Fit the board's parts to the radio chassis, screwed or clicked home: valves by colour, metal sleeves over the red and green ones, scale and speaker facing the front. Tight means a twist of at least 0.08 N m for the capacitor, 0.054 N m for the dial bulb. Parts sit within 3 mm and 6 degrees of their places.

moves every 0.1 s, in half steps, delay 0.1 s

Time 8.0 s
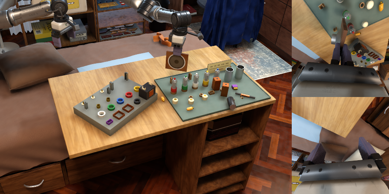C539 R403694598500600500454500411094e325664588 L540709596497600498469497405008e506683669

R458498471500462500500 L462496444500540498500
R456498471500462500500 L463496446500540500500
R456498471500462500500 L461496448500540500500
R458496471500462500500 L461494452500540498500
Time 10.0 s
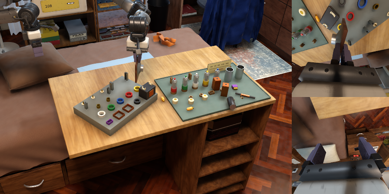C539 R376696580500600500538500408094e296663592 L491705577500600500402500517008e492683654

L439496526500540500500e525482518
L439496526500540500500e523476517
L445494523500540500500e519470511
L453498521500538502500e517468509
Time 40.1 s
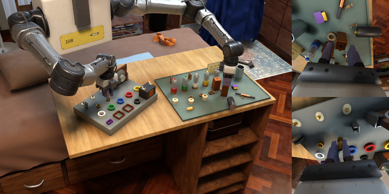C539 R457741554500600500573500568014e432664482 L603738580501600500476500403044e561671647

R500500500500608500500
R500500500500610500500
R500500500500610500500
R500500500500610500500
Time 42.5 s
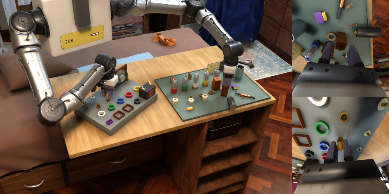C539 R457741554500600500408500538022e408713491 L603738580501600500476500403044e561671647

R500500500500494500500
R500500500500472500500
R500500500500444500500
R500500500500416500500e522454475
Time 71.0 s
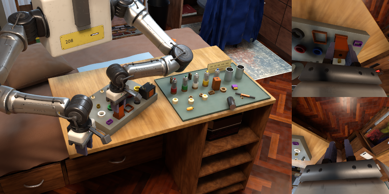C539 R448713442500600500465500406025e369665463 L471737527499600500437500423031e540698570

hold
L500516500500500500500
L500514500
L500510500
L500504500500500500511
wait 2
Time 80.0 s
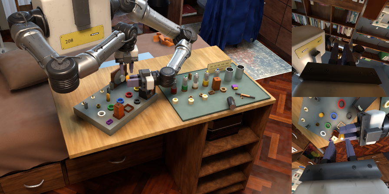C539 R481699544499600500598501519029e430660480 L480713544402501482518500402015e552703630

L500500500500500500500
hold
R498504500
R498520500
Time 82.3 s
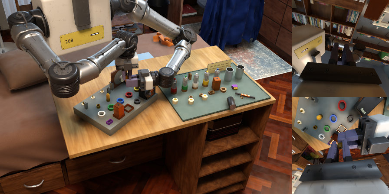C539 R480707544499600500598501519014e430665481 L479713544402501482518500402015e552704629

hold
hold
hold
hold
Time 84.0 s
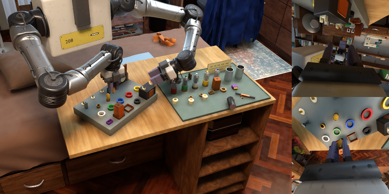C539 R463723543499600500585501553014e420673476 L509719560414549486516500401041e559681645

R437552494500462500500 L557518539505504460500
R439546494502466500500 L557516539505502460500
R450536495502474500500 L557516539505502460500
R460524497500480500500 L557516539507502459500
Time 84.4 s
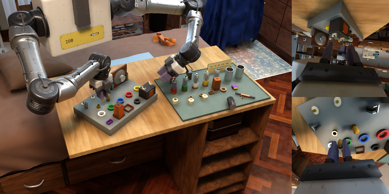C539 R451734542500600500569500573014e411677472 L520723568431572490514500401041e560672651

R476512498 L559516538507502459500
R492504499500496500500 L559514540506502462500
L559514538506502462500
L557514539505504460500
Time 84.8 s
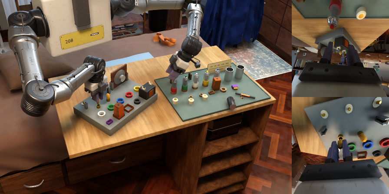C539 R447736541500600500563500577014e407679471 L533726576454588494513500401041e559665657

L550512533505504460500
L548512531505502460500
L552516533506502462500
L558520536504502464500
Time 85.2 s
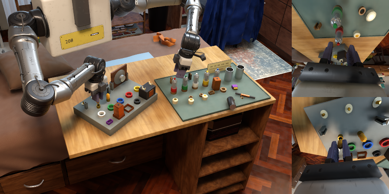C539 R447736542500600500563500577014e407679471 L543729583481598498511500401041e557660661

L550518531502502472500
L535514522503500480500
L517508511501500488500
hold
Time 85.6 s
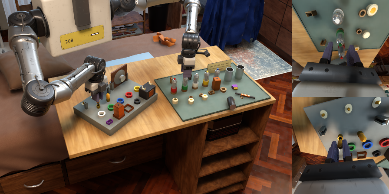C539 R447736542500600500563500577014e407679471 L552732588499600500510500401041e556657664

hold
hold
R500508500
R500514500
R500516502
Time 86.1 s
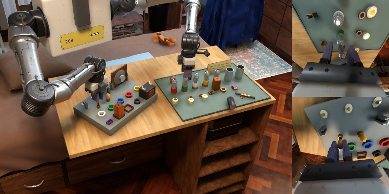C539 R447737542500600500563500577014e407679471 L553732588500600500510500400041e556656665

R500512500
R500508500
hold
hold
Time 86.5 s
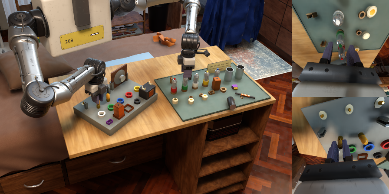C539 R447739542500600501563500577014e406680471 L552732588500600500510500400041e556656664

R500506500498530500500
R500506500498562500500
R500506500500588500500
R500506500500604500500
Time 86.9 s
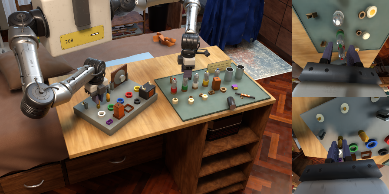C539 R447739542500600500577500563014e405683472 L553732588500600500510500400041e556656664

R500506500500614500500
R500506500500616500500
R500506500500616500500
R500506500500616500500
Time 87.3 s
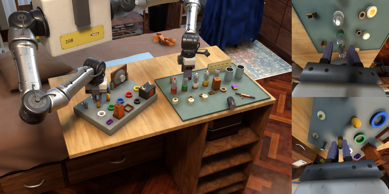C539 R447739542500600500600500493014e400693474 L553732588500600500510500400041e556656665

R500506500500616500500
R498506500500616500500e481538517
R498506500502616500500e491516509
R498506500502614500500e494504500
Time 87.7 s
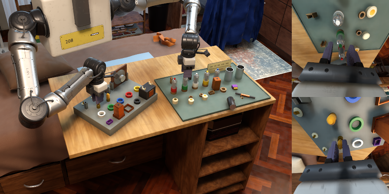C539 R447739542500600500563499423014e396702478 L553732588500600500510500400041e556656664

R498506500500614500500e498504500
R498506500500616500500e498504502
R498506502500616500500e498502502
R498506502500616500500e498502502
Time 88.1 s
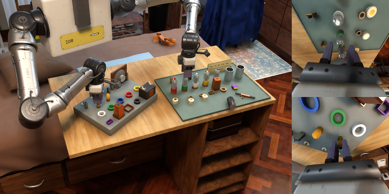C539 R447739542500600500488500401014e396703478 L553732588500600500510500400041e556657665

R498506502500616500500e494510504
R498506502502614500500e494508502
R498506502502616500500e496500498
R498506502500616500500e496506502
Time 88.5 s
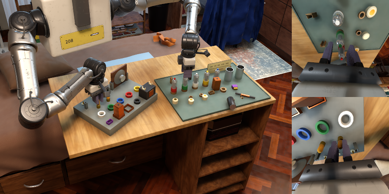C539 R447739541500600500420500440014e395704479 L553732588500600500510500400041e556656664

R498506502500616500500
R498506502500612500500e480544525
R500506502500592500500
R500506502500568500510
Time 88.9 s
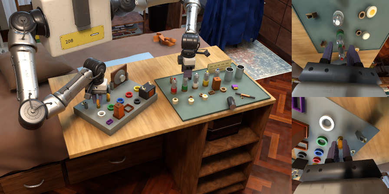C539 R447739541500600500401500515014e393708481 L552732588500600500510500400041e556656665

R500506502500538500500
hold
hold
hold
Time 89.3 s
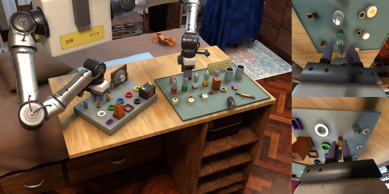C539 R447739541500600500411500545015e392712484 L552732588500600500510500400041e556656665

hold
R500500500500496498500
R500500500500474498500
R500500500500446500500
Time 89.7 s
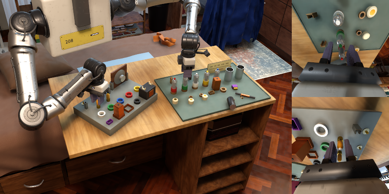C539 R447740542500600500410500544024e391712484 L552732588500600500510500400041e556656665

R500498500500418500500e518458473
R500498500500402500500
R500500498500394500500
R500500500500392502500
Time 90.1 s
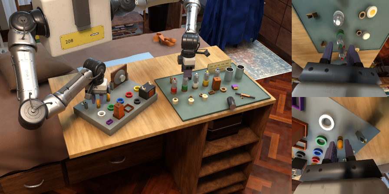C539 R447740542501600500400501494024e394705480 L553732588500600500510500400041e556656665

R500500500500392502500e525448476
R502500500500392500500
R500500500500394500500
R500500500500392502500
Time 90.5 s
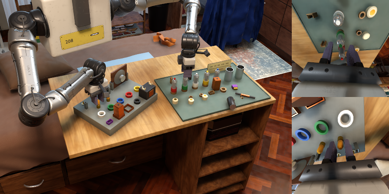C539 R447740542500600500432500427024e399695475 L553732588500600500510500400041e556656665

R500500500500392502500e525448484
R500500500502392500500
R500498500502392500500
R500498500500394500500
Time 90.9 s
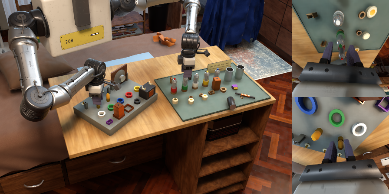C539 R447740542500600500502500400024e404685472 L553732588500600500510500400041e556656665

R500500500500394500500e528450496 L500500500
R500500500500392500500
R500500500500392500500
R500500500500392500500
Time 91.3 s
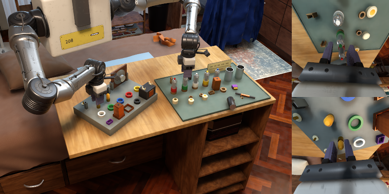C539 R447740542500600500571500429024e409675471 L553732588500600500510500400041e556656664

R500500500500392500500
R500500500500394500500e533446508
R500500500500392500500
R500498500500392500500
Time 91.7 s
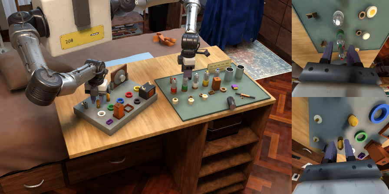C539 R447740542500600500600500498024e415665472 L552732588500600500510500400041e556656664

R500498500500392500500
R500500500500392500500
R500500500500394500500
R500500500500394500500
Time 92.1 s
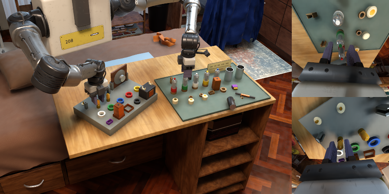C539 R447740542500600500573500568024e421654474 L552732588500600500510500400041e556656664

R500500500500392500500
R500500500500396500500
R500500500500412500500
R500498500498436500500
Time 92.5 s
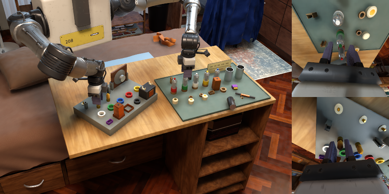C539 R447740542500600500507500600024e428644479 L553732588500600500510500400041e556656664

R500500500498466500500
R500500500500488500500
hold
hold
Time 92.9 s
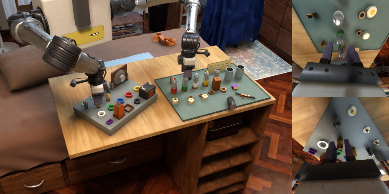C539 R447740542500600500477500597024e431640482 L553732588500600500510500400041e556656664

R500500500500500500476
hold
hold
hold
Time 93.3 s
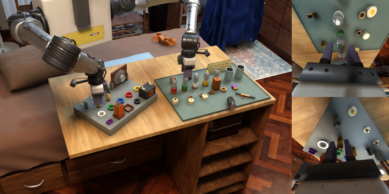C539 R447740542500600500477500597021e431640482 L553732588500600500510500400041e556656664

hold
hold
R500500502500506500500
R500500502500528500500
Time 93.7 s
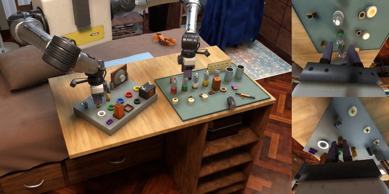C539 R447740542500600500477500597014e431640482 L553732588500600500510500400041e556656664

R500500502500556500500
R500500502502582500500
R500500502502598500500
R500500502500606500500
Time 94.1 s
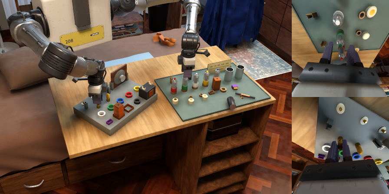C539 R447740542500600500520500598014e428645479 L553732588500600500510500400041e556656665

R500500502500608500500
R500500502502610500500
R500500502502610500500
R500500502500608500500
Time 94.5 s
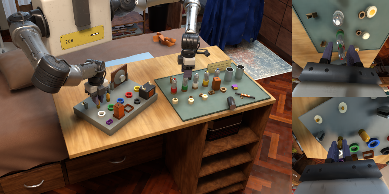C539 R447740542500600500583500556014e421655474 L553732588500600500510500400041e556656665

R500500502500606500500
R500500502500608500500
R500500502500608500500
R500500502500608500500
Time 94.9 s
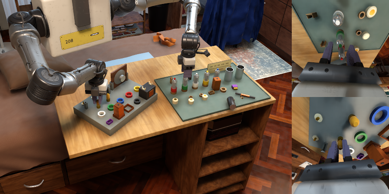C539 R447740542500600500599500483014e415666472 L553732588500600500510500400041e556656665

R500500502500606498500
R500500502500608498500e472546498
R500500502500608498500
R500500502500608500500
